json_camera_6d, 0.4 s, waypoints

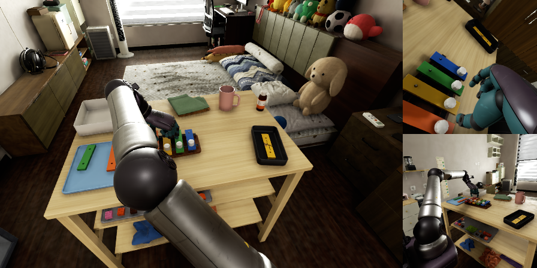R -131 11 733, 0 75 67, 99 -11 12, 39, tips 15 10 125, 15 84 126, 7 44 74, -10 40 65, -22 39 59. Camera 612, 0 -75 -67
{"arm": {"position": [-0.131, 0.011, 0.733], "rotation": [-0.164, -0.657, 0.736, 0.987, -0.107, 0.123], "gripper": 0.039, "thumb": [0.015, 0.010, 0.125], "index": [0.015, 0.084, 0.126], "middle": [0.007, 0.044, 0.074], "ring": [-0.010, 0.040, 0.065], "little": [-0.022, 0.039, 0.059]}}

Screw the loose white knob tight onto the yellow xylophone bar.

{"arm": {"position": [-0.125, -0.003, 0.706], "rotation": [-0.163, -0.656, 0.737, 0.987, -0.108, 0.122], "gripper": 0.040, "thumb": [0.015, 0.009, 0.124], "index": [0.015, 0.085, 0.126], "middle": [0.007, 0.043, 0.074], "ring": [-0.010, 0.040, 0.066], "little": [-0.021, 0.039, 0.059]}}
